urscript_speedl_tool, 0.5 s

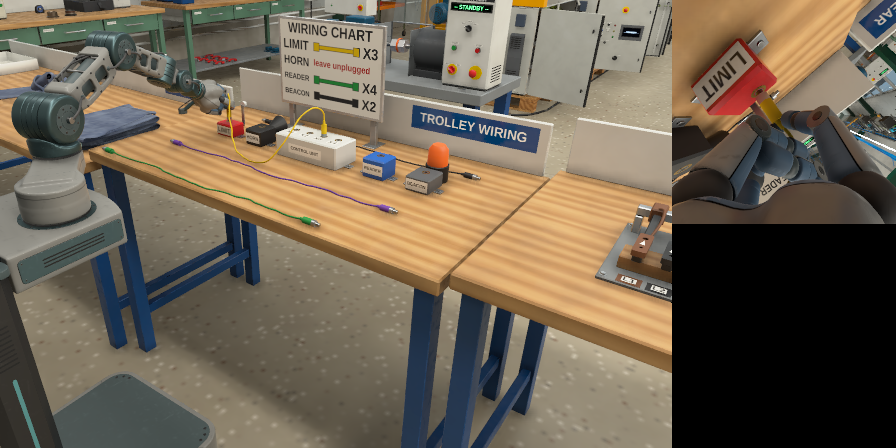R -380 516 1889, 39 50 77, 23 -87 44, 0, tips 0 22 127, 8 0 157, 0 -18 95, -14 0 159. Base. Camera 1468, 0 46 89, 100 0 0

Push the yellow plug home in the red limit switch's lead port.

speedl(in_tool([0.001, -0.025, 0.019, 0.00, 0.00, 0.00]), a=5)
rq_move(255)
set_thumb([0.000, 0.000, 0.000])
set_index([0.000, 0.000, 0.000])
set_middle([0.000, 0.000, 0.000])
set_ring([0.000, 0.000, 0.000])
set_base([0.000, 0.000, 0.000])
